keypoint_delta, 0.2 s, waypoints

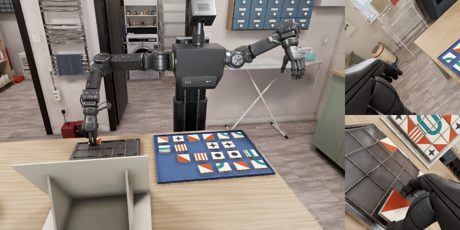R -349 572 914, -3 100 1, 13 1 -99, 46, tips 13 10 105, 20 69 105, 6 68 105, -8 36 47, -18 35 43. L 504 288 1005, 0 100 0, -13 0 99, 81, tips 13 10 103, 18 -89 104, 3 -90 105, -11 -90 102, -24 -88 86. Base. Camera 1475, 0 44 90, 100 0 0

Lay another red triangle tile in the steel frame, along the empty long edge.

R505510500493499486490500516t500512499i499494499m500493499r500500500l501499501 L500500500500500500500500500 B500500500
